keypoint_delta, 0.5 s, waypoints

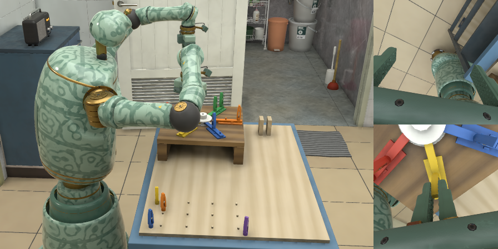R 15 688 1485, 0 100 0, 82 0 -57, 9. L 6 647 1973, -1 100 0, 21 0 -98, 110. Base. Camera 864, 0 44 90, 100 -1 0

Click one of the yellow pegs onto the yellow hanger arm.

R500521500507501495493501505 L500500500 B500500500
